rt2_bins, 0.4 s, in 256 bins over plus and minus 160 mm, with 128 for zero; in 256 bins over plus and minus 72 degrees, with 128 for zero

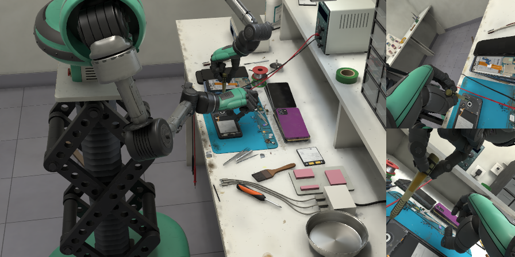R 429 51 816, 61 12 -79, 77 16 62, 16, tips 17 25 106, 17 68 107, 6 44 74, -10 41 66, -21 39 60. L 364 139 890, -5 0 -100, 75 -66 -3, 7, tips 15 -35 124, 23 -56 125, 6 -58 125, -10 -42 60, -21 -40 54. Base. Camera 75 -1509 1888, 9 81 -58, 99 -12 -1

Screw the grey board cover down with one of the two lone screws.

0 128 128 128 128 128 128 213 128 128 128 128 128 128 128 128 128 128 128 128 128 128 128 128 129 133 128 128 139 255 128 128 128 128 128 128 128 128 128 128 128 128 128 128 128 128 128 128
